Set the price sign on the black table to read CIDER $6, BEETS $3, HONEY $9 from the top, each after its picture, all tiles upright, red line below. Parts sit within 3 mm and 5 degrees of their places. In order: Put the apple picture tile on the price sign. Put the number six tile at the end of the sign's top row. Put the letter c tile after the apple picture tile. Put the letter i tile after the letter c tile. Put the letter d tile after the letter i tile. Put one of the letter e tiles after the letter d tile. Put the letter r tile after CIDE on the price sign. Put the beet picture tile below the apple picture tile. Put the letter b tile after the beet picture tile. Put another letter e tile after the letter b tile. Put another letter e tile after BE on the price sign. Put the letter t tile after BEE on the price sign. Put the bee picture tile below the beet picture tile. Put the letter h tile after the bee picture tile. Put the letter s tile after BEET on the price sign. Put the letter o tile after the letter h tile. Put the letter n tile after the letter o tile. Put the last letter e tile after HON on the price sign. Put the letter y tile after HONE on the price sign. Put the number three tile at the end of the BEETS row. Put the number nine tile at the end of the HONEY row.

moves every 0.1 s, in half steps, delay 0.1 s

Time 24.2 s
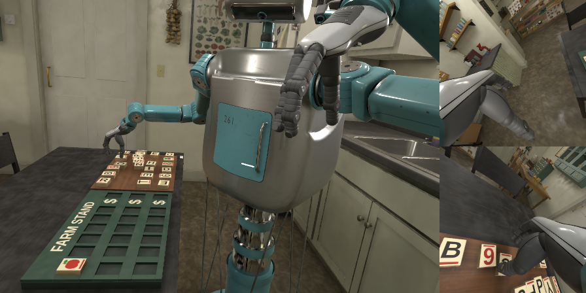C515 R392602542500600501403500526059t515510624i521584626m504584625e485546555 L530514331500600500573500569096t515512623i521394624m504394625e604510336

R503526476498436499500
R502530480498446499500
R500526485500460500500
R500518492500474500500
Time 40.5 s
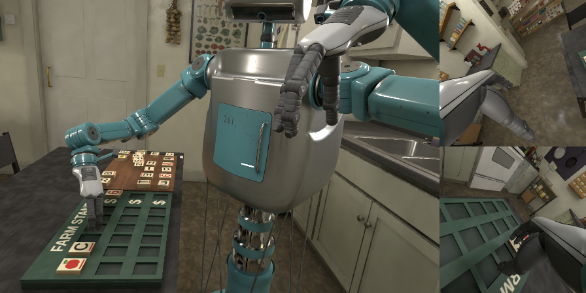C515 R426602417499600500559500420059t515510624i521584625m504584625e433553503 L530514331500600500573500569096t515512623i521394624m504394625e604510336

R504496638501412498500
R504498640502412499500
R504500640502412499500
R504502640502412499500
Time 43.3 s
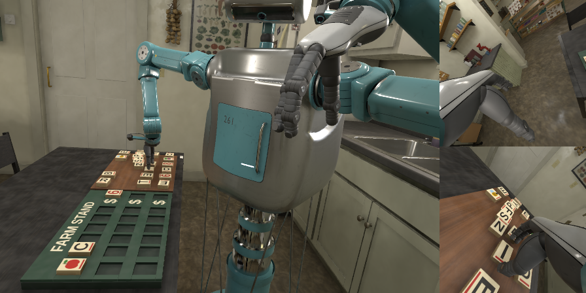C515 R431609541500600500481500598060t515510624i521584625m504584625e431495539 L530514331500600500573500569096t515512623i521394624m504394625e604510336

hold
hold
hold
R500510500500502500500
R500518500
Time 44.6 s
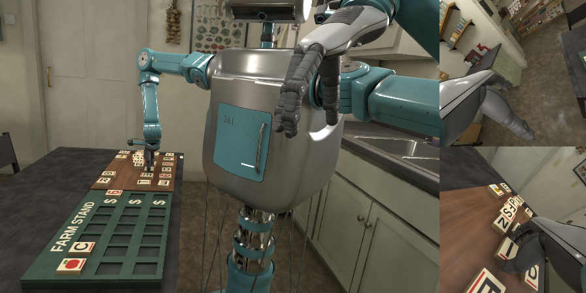C515 R431614541500600500482500598047t515516624i521578625m504578625e431500539 L530514331500600500573500569096t515512623i521394624m504394625e604510336

R499464489500512500500t502526494i500483497m500491498
R498458477500524500500t501523495m500490498
R497460458500542500500t501520496i499486498m500492498
R496466441500560500500t501517497i499489498m500493498
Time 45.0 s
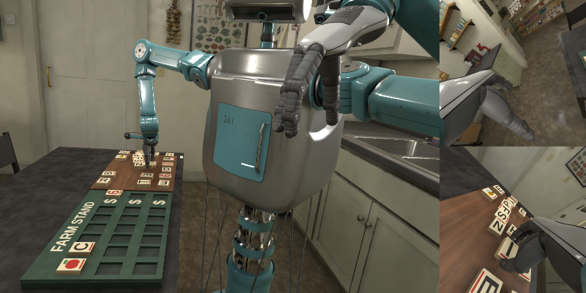C515 R430606536500600500500500600045t515517624i521577625m504577625e428492535 L530514331500600500573500569096t515512623i521394624m504394625e604510336

R498474427500574500500t501514498i500491499m500495499
R498482418501582498500t500511498i500493499m500496499
R499490416499584498500t500510499i500494499
R497496414498586499500t500509499
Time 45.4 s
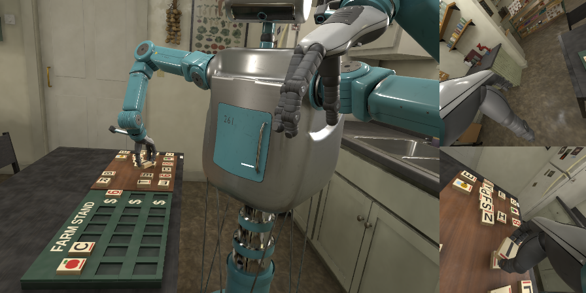C515 R429601520500600500555500584046t515517624i521577625m504577625e431500539 L530514331500600500573500569096t515512623i521394624m504394625e604510336

R497498416500586500500t500509499m500497499e553648548
R498500418500586500500
R497502414500584500500t500511499
R497502414500584500500t501511499m500496500
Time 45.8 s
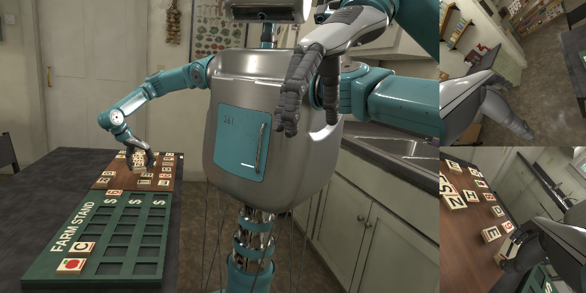C515 R429601502500600500594500534046t515516624i521577625m504577625e439526544 L530514331500600500573500569096t515512623i521394624m504394625e603511336

R497502416500586500500
R497500416499586502500i500493499
R497500416499586502500
R497500416500586500500
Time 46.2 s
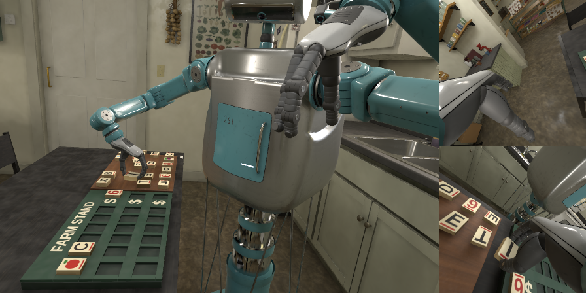C515 R428601483500600500596500472046t515516624i521577625m504577626e442536542 L530514331500600500573500569096t515512623i521394624m504394625e603511336

R497502416500586500500t500509499i500494500
R497502416499586502500i500495500m501497499
R496500418499586502500
R497500416498586501500t500508499
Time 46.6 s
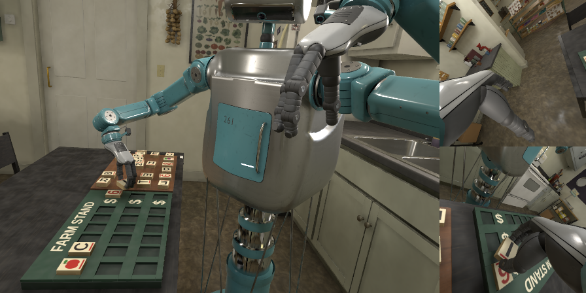C515 R427601465500600501560501420046t515516624i521577626m504577625e446542541 L530514331500600500573500569096t515512623i521394624m504394625e603511336

R497502416498586501500
R499502416499584502500e527550479
R499500416499584502500i499495499e534568462
R497500414499586502500e544584442
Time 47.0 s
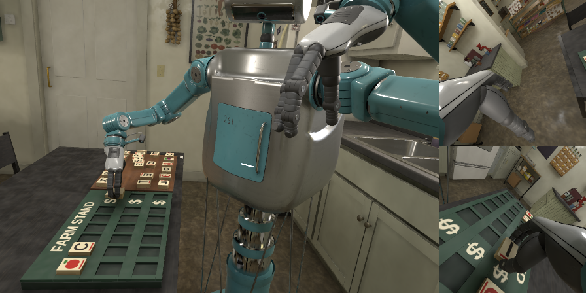C515 R426601448501600501502501400046t515516624i521577626m505577625e451553537 L530514331500600500573500569096t515512623i521394624m504394625e603510336

R497500414499586502500e551594417
R497500414499586502500e557594394
R495498413501588504500t501510498i500494499
R495498415501588504500
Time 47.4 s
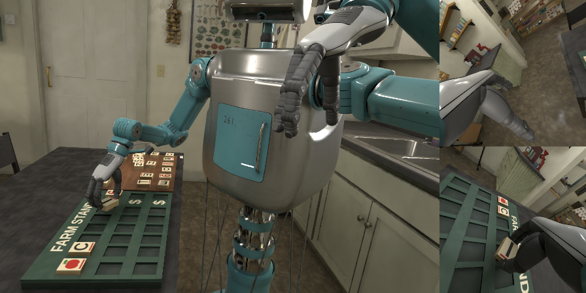C515 R425601429501600500442501419046t515516624i521577625m505577625e462572515 L530514331500600500573500569096t515512623i521394624m504394625e603511336

R496500418501586502500
R500502419501582502500t501511499i500493499m500496499e527520368
R500504427501572502500t501512499e491496393
R497506439501562504500e474484416
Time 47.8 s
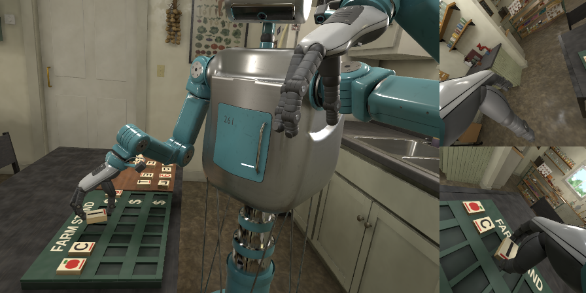C515 R425602412501600500406501465046t515516624i521577625m505577625e467577487 L530514331500600500573500569096t515512623i521394624m504394625e603510336

R497514458499546502500e486488438
R499522473499528502500
R499526487500514500500
R499522496t501510498i500494499e496498501
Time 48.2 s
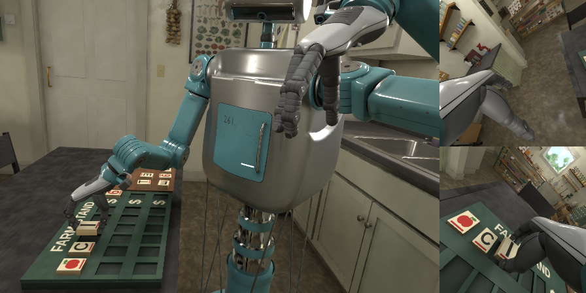C515 R424606406500600500401500489046t515517624i521577625m505577625e467575477 L530514331500600500573500569096t515512623i521394624m504394625e604510336

R500512500t501510499e490498507
R499504502
hold
hold
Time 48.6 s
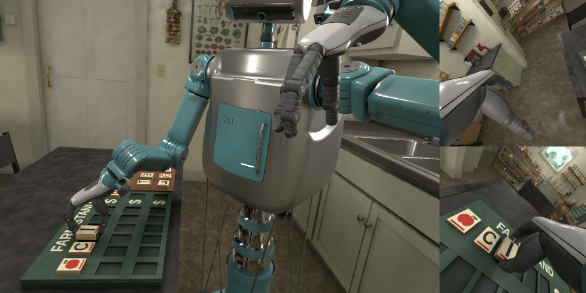C515 R424608406500600500401500489046t516516624i521577625m505577625e465575478 L530514331500600500573500569096t515512623i521394624m504394625e604510336

R499504502500498500500
R501510502e489498509
R501516502e485496510
R500516500t500508499i500495500m500497500e488496507
R500512500t500503500i500498500m500499500e493498504
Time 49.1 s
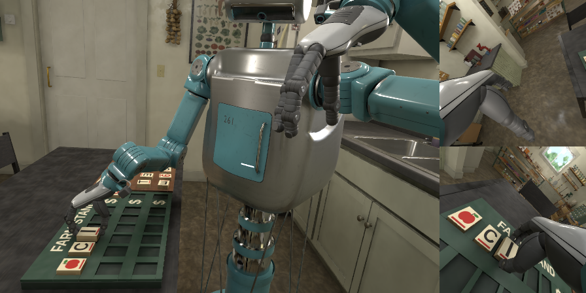C515 R424610406500600500401500489046t516516624i521577625m505577625e463575480 L530513331500600500573500569096t515512623i521394624m504394625e604510336

R500506500t500499500i500501500m500501500
Rt500499500i500501500m500501500
R500498500t500498500i500502500m500502500
R500490500t500498500i500502500m500503500
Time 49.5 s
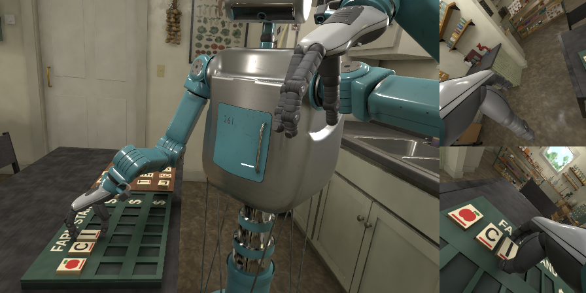C515 R424611406500600500401500489049t516514625i521578625m505578625e463574480 L530514331500600500573500569096t515512623i521394624m504394625e604510336

R499480502500498500500t500494500i500505500m500506500
R496474515500490500500t500495500
R490470535500480500500t500497500m500503500
R485472567500466500500i500502500
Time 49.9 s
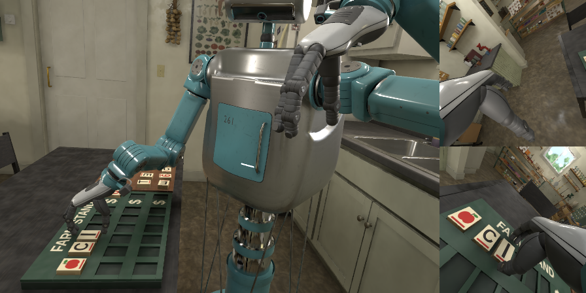C515 R423607408500600500401500484059t515509625i522583625m505584625e460574485 L530514331500600500573500569096t515512623i521394624m504394625e604510336

R482476595500450500500
R479482617500440500500
R482486628500436500500e456424683
R491492633500438500500e462388687
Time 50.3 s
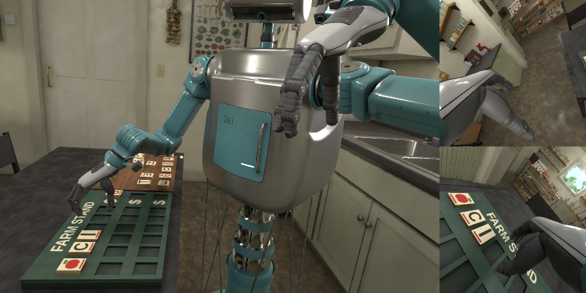C515 R420602429500600500414500448060t515509625i522584625m505584625e452565518 L530514331500600500573500568096t515512623i521394624m504394625e604510336

R497496628501442498500
R501496600501456498500
R501498569500472500500
R503500555500480500500
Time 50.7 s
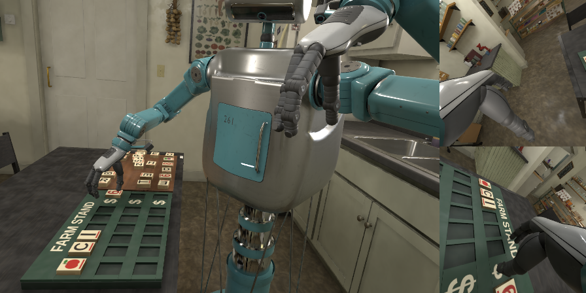C515 R420601453500600500440500420060t515509625i522584625m505584625e447539545 L530513331500600500573500569096t515512623i521394624m504394625e604510336

R503500555501480498500e476398533
R503500555501478498500e484408527
R506502552501480498500e505436526
R510502553500482500500e525464528
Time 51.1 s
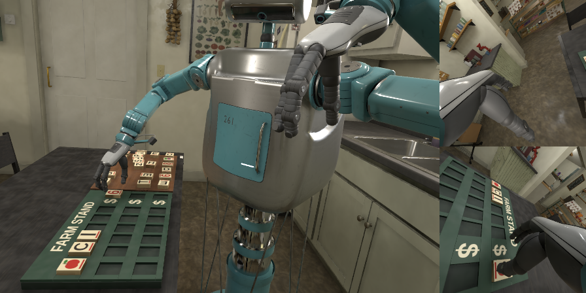C515 R421601464500600500453500412060t515509625i522584625m505584625e446521551 L530514331500600500573500569096t515512623i521394624m504394625e604510336

R509502555502482501500e536476533
R509502557502482501500e539482530
R509500557502482501500e544486529
R513500566502480501500e567506534
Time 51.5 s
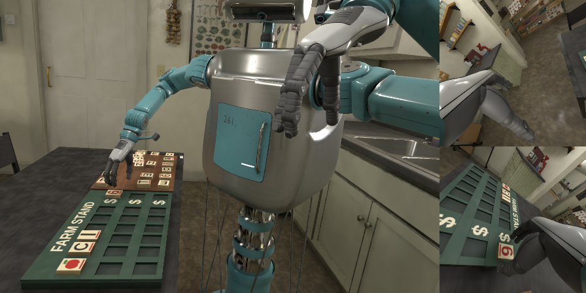C515 R423601476500600500465500406060t515509625i522584625m505584625e454517558 L530514331500600500573500569096t515512623i521394624m504394625e604510336

R516500575500476500500e586522535
R521500581500474500500e591524530
R530500594500472500500e610536523
R537500610500470500500e626552511
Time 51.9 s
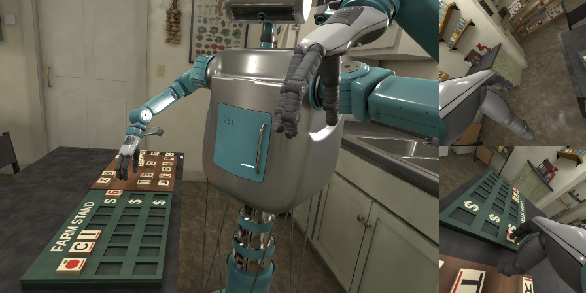C515 R426601492500600500482500402060t515509625i522584625m505584625e475523564 L530514331500600500573500569096t515512623i521394624m504394625e603510336

R547502621500468500500e624558496
R551506622500468500500e609556483
R553512621501472498500e589556473
R554520617502476499500e572556466
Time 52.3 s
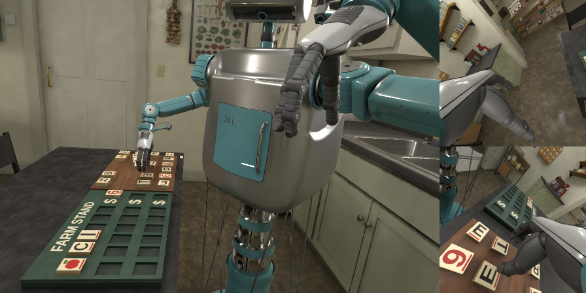C515 R436601518499600499503499400060t515509625i522584625m505584625e499535561 L530514331500600500573500569096t515512623i521394624m504394625e604510336

R552526604502480499500e554554463
R548530588502484499500e535540471
R535530566502490499500e516518486
R523524544502494499500e507504496
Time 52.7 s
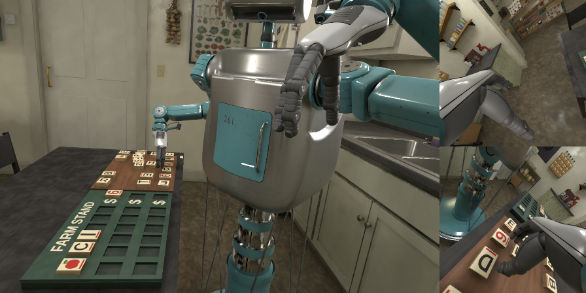C515 R447607538500600499516499401060t515509625i522584625m505584625e508543555 L530514331500600500573500569096t515512623i521394624m504394625e604510336

R512514522
R504506507
R499502502
hold
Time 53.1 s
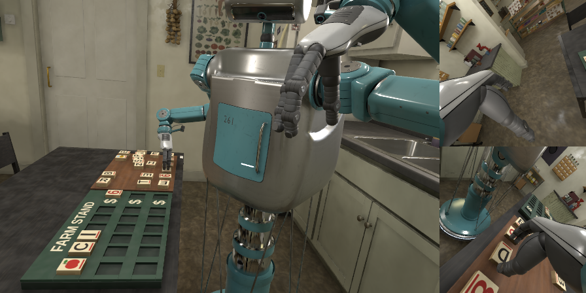C515 R450609542500600499518499402060t515509625i522584625m505584625e508543555 L530514331500600500573500569096t515512623i521394624m504394625e603510336

hold
hold
R500510500502498501500
R500518500
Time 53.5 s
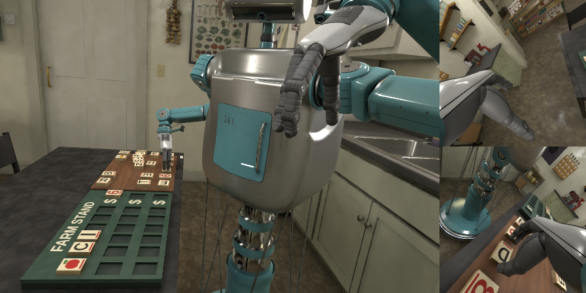C515 R450610543500600500518500402060t515509625i522584625m505584625e508543555 L530514331500600500573500569096t515512623i521394624m504394625e603510336

R500522500500498500500
R500520500t500502500i500497500m500497500
R500516500t500505500i500495500m500495500
R500510500i500495500m500495500
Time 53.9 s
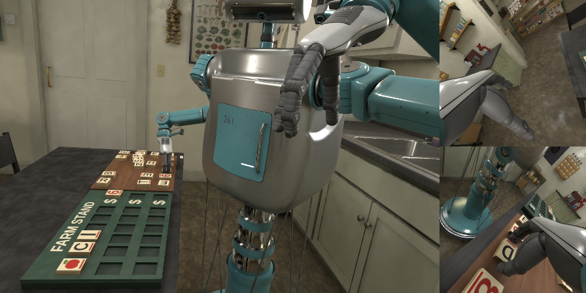C515 R450614543500600500519500402056t516511625i522582625m505582625e507545554 L530514331500600500573500569096t515512623i521394624m504394625e603510336

Rt500504500i500495500m500495500
Rt500504500i500496500m500496500
R500488500t499504500
R499474498t500504499i499497499
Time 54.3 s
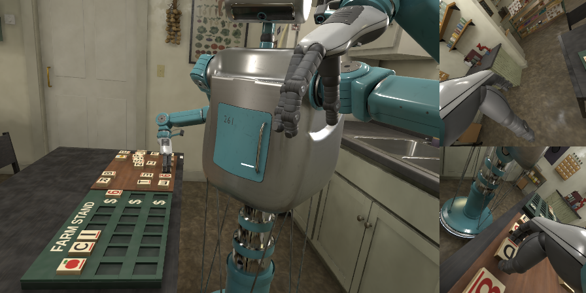C515 R450614543500600500519500402048t515514625i521577625m505577626e507545555 L530514331500600500573500569096t515512623i521394624m504394625e603511336

R496464484500494500500t501515497i499490498m500495498
R493460465500488500500t502525495i499484497m500491498
R487460436500478500500t501522496i500486498m500493498
R480464409500468500500t501520497m500492499
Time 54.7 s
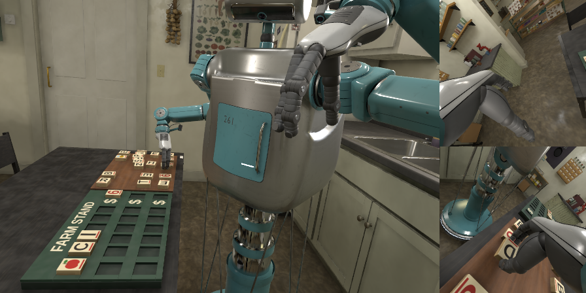C515 R448606535500600500528501404045t515516624i521576625m504576625e506542556 L530514331500600500573500569096t515512623i521394624m504394625e603510336

R476472387498462499500t501517497i500488498m500493498
R475482376498458499500t501514498i500491499m500495499
R474490372498456499500t501511499i500493499m500496499
R474494372500456500500t501509499i500494499
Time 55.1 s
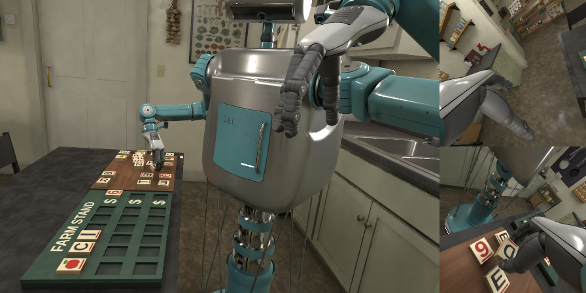C515 R443601510500600500556500417045t515516624i521576625m505576625e489546556 L530514331500600500573500569096t515512623i521394624m504394625e603510336

R472496371498456499500t500508499i500495499m500497499
R473498370498456499500t500507499
R473500374498458499500
R476500381498460499500t501509499e389524416
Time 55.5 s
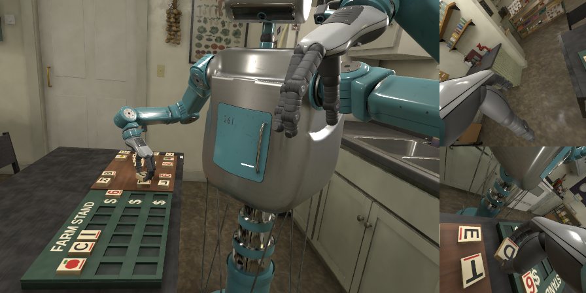C515 R437601482500600501579500439046t515515624i521576625m505576625e461550546 L530514331500600500573500569096t515512623i521394624m504394625e603510336

R474500385498460499500t501511499i499494500m500496500e407534397
R475500383498460501500t501512499e422538380
R474500378498460501500i500493499e429530368
R474498372498458499500t500510499e425504362
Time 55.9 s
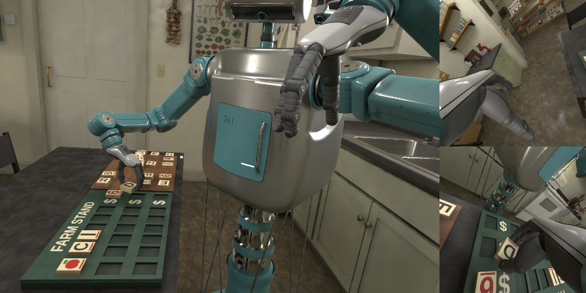C515 R432601458500600500594500465046t516516624i521576626m504576626e443557522 L530514331500600500573500569096t515512623i521394624m504394625e603510336

R474498370498456499500t500508499i500494499m500496499e423478360
R473498374498456501500t500507499i500496499m500497499e435464357
R474502385499460502500t500506499e458466361
R479506398499466502500m500498499e478466371
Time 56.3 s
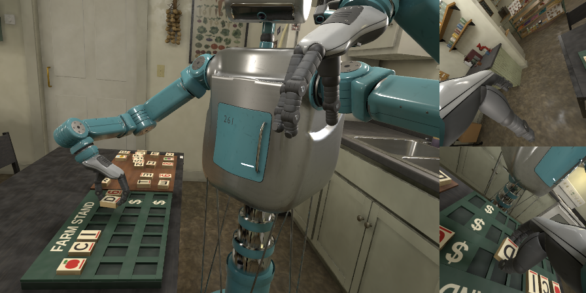C515 R426602431501600501600499496046t515515624i521576625m504576625e430551491 L530514331500600500573500569096t515512623i521394624m504394625e603511336

R484512423498474501500t501509499e494472396
R488518449498484501500t501511499i500494500m500497499
R493524473499492502500t501512498i500493499m500496499
R499524489499496502500
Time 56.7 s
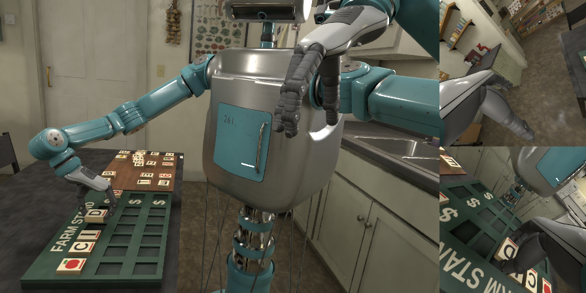C515 R423605419501600500599499511046t516515624i521576625m504576625e430547473 L530514331500600500573500569096t515512623i521394624m504394625e604510336

R501518498t501511499
hold
hold
R500502500t500510499i499494499
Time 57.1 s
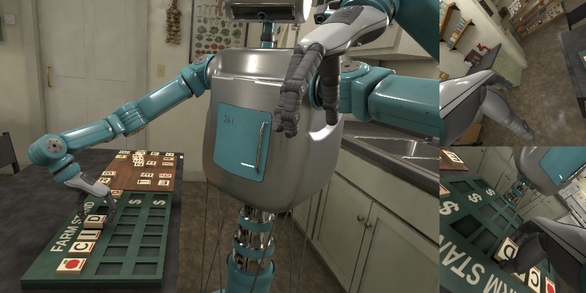C515 R423608419500600500599500511046t516515624i522576625m504576625e431547473 L530514331500600500573500569096t515512623i521394624m504394625e604510336

R498506501
R499510502
R499514502
R500516500t500507500i500496500m500497500
